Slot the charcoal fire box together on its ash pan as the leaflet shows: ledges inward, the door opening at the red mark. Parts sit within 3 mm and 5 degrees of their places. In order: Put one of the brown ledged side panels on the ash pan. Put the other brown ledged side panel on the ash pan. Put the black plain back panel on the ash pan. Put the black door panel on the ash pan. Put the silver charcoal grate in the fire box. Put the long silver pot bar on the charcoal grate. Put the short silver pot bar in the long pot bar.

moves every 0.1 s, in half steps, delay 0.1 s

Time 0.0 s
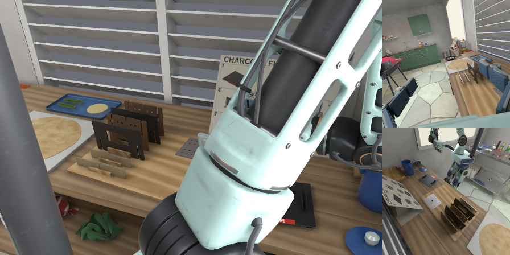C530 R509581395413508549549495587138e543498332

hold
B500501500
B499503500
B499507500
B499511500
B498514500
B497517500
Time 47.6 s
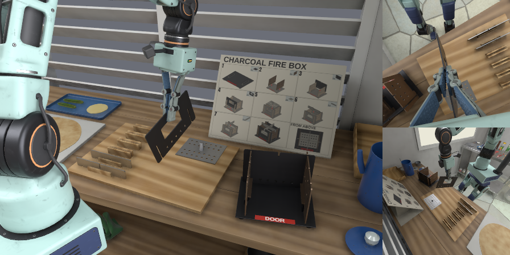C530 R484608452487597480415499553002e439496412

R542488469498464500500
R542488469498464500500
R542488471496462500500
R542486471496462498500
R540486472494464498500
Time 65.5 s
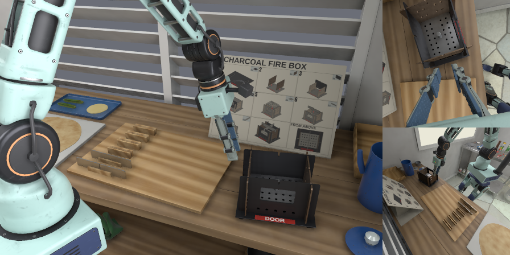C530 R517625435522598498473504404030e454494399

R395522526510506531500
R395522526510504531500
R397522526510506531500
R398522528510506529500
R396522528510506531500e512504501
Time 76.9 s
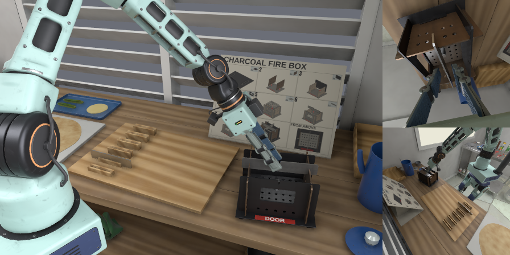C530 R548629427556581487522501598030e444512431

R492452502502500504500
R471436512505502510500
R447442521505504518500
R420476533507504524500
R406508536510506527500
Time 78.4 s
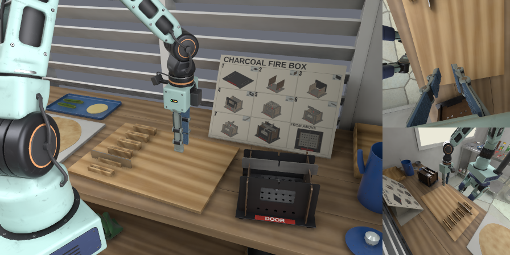C530 R484630452490599507536497593030e440497413

R400526540512504533500
R402526540512504533500
R402526538512506531500e517518521
R404524538512506531500
R406524538512506529500
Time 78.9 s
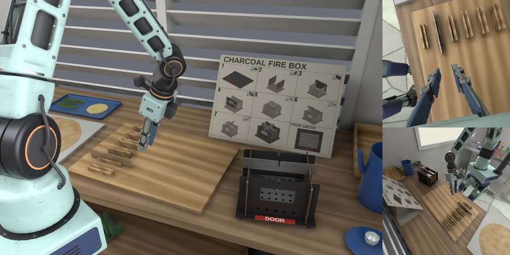C530 R457636463463591518541499591030e444501418

R420520533510506525500
R441516522507504520500
R463510512505502512500
R484504507502502506500
R496502502
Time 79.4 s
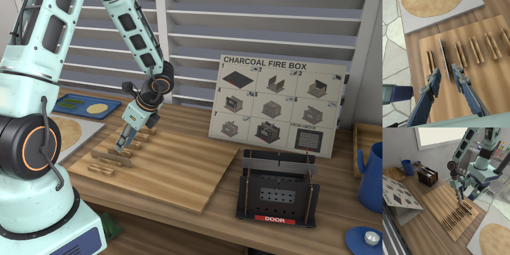C530 R443640468451584524544500590030e448504421

hold
hold
R488520503500498500500
R478540505
R473548510500498500500
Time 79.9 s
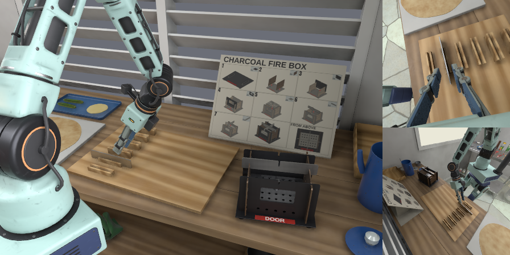C530 R441644469450584523543500590030e449507424

R473548512
R475542512
R483532509
R490516505
hold
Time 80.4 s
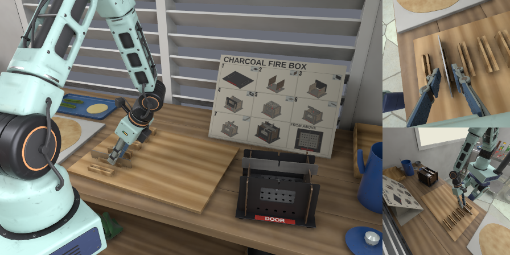C530 R435654471450584523543500590030e450513430

R498500500
R500500500500500500470
hold
hold
hold
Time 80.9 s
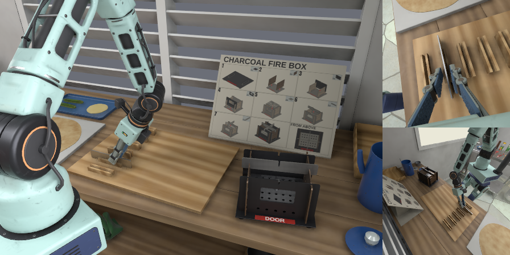C530 R436654471450584523543500590020e450513430

hold
hold
R498496500
R498476500
R502452498500500500500
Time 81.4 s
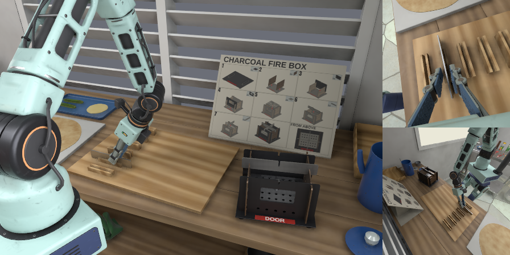C530 R435653471450584523543501590019e450512429

R512424493502504500500e471448456
R529412486502510500500
R555428475500516500500
R578452465500524500500
R590468460500528502500
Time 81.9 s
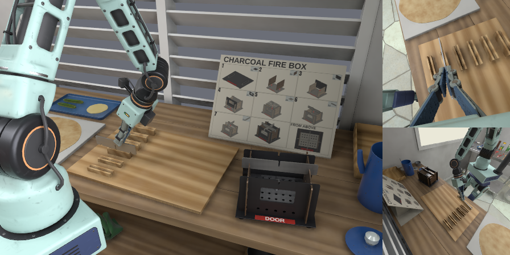C530 R449633465455584531556499583002e446499415

R590476458500528502500
R594478458500530500500
R596478456498532500500
R594480456498532500500
R594480458500532500500
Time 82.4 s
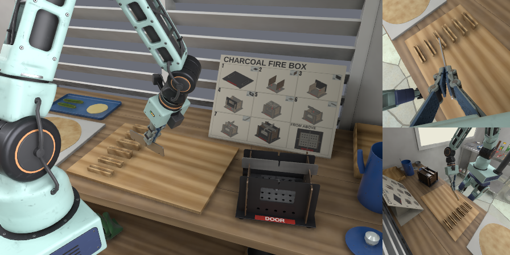C530 R474627453465583543577500563002e453496406

R594478456500532500500
R594478456500532500500
R594480456500532500500e515500487
R594480458500532500500
R594480458500532500500
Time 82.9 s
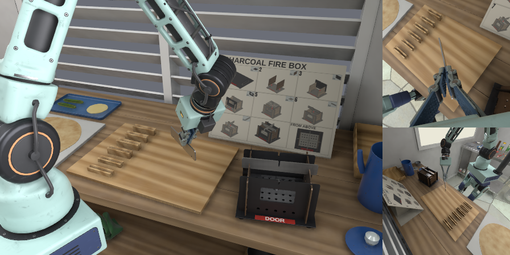C530 R497622443477583551592500540002e458496401

R596478456500532498500
R592478456500532500500
R592478458500532500500
R596480456500532498500
R594480456500532500500
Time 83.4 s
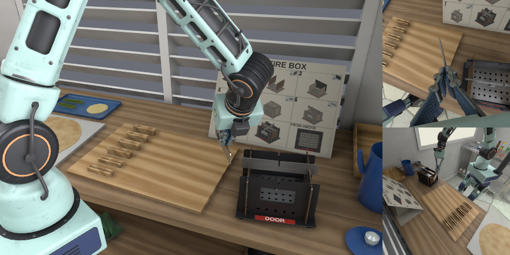C530 R523617431494583555599500511002e464497397

R592478456500532500500
R594478458500530498500
R590486458500528498500
R580494463500526500500e530522504
R553510475500518500500e525520509
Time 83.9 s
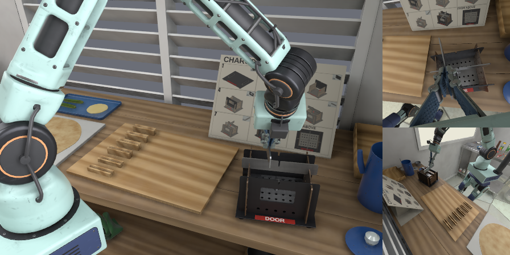C530 R547613420508583555599501484002e472502396

R529518486500510498500
R510514495
hold
hold
hold
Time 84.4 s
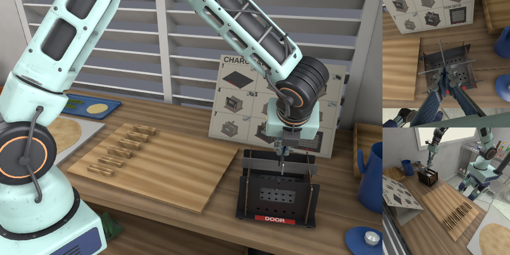C530 R551615418511583554598500480002e475504397

R498510504504502500500
R498518508506502498500
R498520506504502498500
R498516502
R500516500
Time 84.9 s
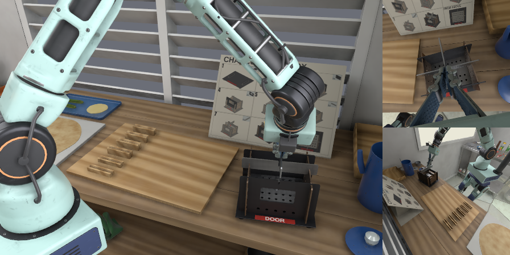C530 R550619419513582556598500478002e476505397

R500516500
R500516500
R500514500
R500514500
R500516500
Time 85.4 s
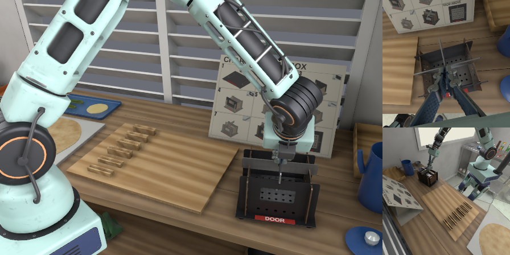C530 R550624419513582556598500478002e479507398

R498516500
R500516498
R500514498
R500514500
hold
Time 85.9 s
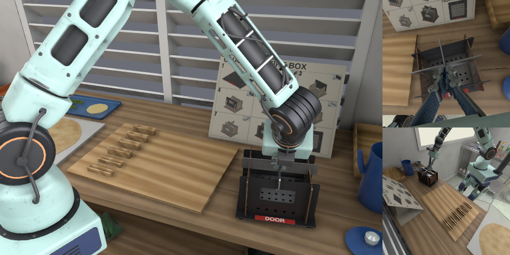C530 R550628419513582556598500478002e481509398

hold
R500502500
hold
R500502500500500500524
hold
hold
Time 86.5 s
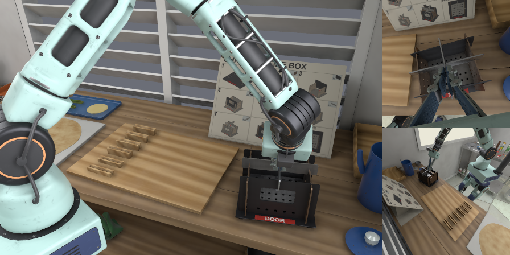C530 R550628419513582556598500478015e481509398

hold
hold
hold
R500498500
R500482500
R500462498
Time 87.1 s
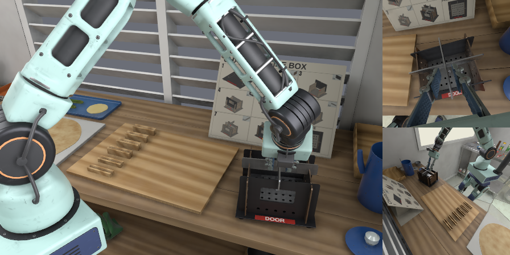C530 R550626419513582556598500478030e480509398

R498438494
R497424486500500500530
R495416476
R494418466e463468480
R492426466
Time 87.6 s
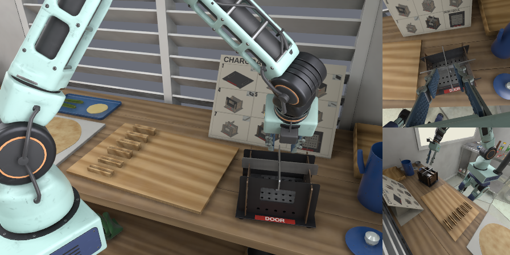C530 R549605413513582556598499478058e470499393

R492436468
R495452476
R497470484
R500486494
hold
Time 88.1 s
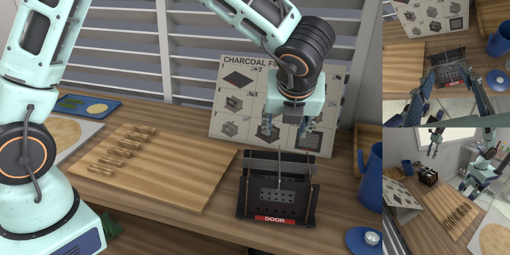C530 R548595408513582556598500478060e465495389

hold
hold
hold
hold
hold
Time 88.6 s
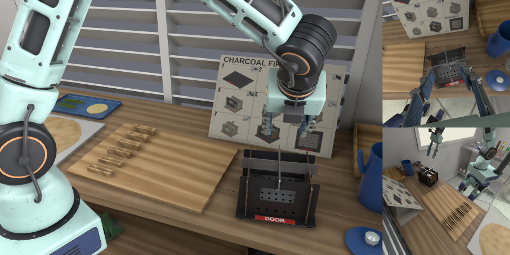C530 R548595408513582556598500478060e465495389

hold
hold
hold
